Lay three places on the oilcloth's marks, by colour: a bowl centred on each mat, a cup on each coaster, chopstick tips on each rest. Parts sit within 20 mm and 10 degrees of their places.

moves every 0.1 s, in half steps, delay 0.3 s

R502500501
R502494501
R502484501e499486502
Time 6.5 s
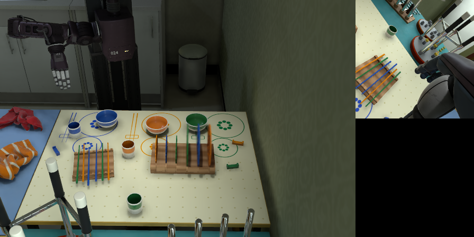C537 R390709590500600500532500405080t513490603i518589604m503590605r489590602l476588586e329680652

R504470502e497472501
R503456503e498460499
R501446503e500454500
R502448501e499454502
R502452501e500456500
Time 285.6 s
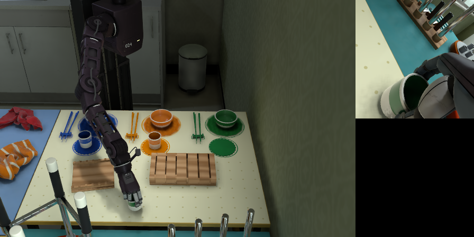C537 R463776494500600500548500413051t513507605i520570606m505570605r492534555l482533550e419701563

Rr499500498
Rr500500498l500500498
hold
Rr500500498l500500498
hold
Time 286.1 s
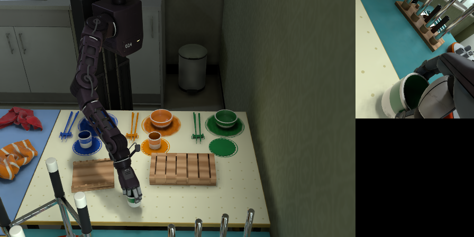C537 R463772494500600500548500413048t513508605i520569606m505570605r492534550l482533546e416696561

R513492515500496500500
R536480538500490500500r500501498l500501499
R557470558499484502500
R573464573500482500500
R581466584500480500500
R588472589500478500500
R589482590500478500500e529490498
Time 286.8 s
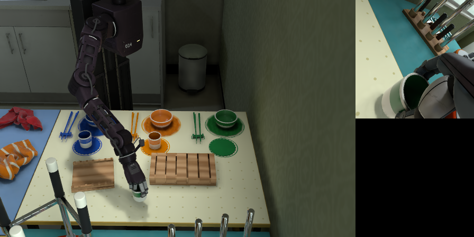C537 R470769500500600500554500416048t512508605i520569606m505570605r492535548l482534544e414693560

R589490590502478501500
R592494593502478501500
R590496592500478500500
R590498592501476498500e560506509
R589498590501478498500e567504512
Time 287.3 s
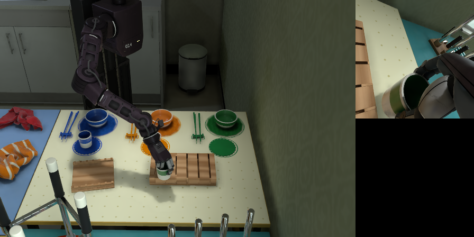C537 R493763522500600500569500428048t512508605i520569606m505570605r492535547l482534544e419690560

R589498590500478500500
R590498592500478500500
R589500592500478500500
R589502590500478500500e579510535
R589510590501478498500e586510542
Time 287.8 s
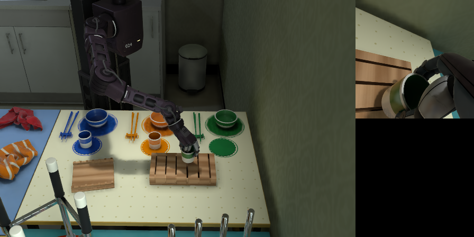C537 R517763546500600500582500443048t512508605i520569606m505570605r492535547l482534544e436692563

R589518590501476498500
R583528585500478500500
R574538576500482500500
R560544562499486497500
R542548545499488497500
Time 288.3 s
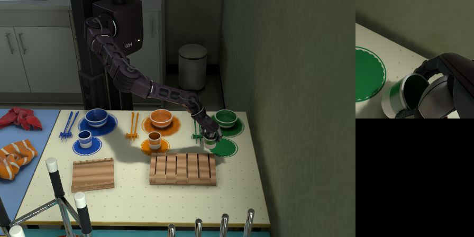C537 R541765569500600501592500461048t512508605i520569606m505570605r492535547l482534544e457695573

R522544525
R509540510500498500500
R503528503t503525495m499486497r500501499l500501499
R499516502
R499506502
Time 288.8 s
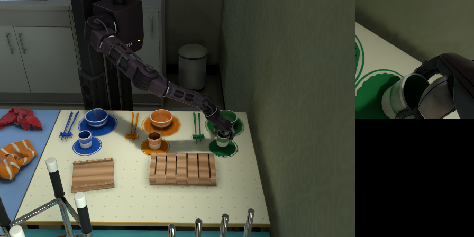C537 R555777583500600501596500473048t512508605i520569606m505570605r492535547l482534544e471705589

hold
hold
Rt500519498i500491499m500490498
Rt500506500i500497500m500497500
R497500501t500499500i500501500m500501500
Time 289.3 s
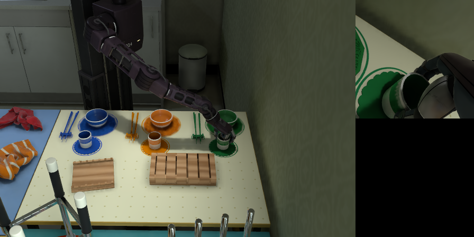C537 R555781583500600500596500473048t514508604i520569606m504569605r492536547l482535543e473707593

R498496499t500497500i500503500m500503500
R498484499t500496500i500505500m500505500
R499470502t499485499i500516499m500516500r500500503l500500502
R499450502t499484498i500517499m500518500r500499503l500499502e492464468
R499432502t499489498r500498506l501498505e495452463
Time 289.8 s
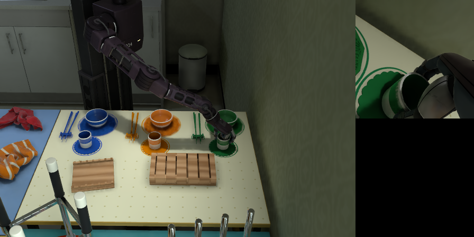C537 R555780583500600501596500473053t514505605i520571606m505571605r492536547l482535543e472707593

R499420502m501505499r500500504l500499503
R499414502r500500502
R498418504r500500502l500500501
R498428504r500499503l501500503
R499450502
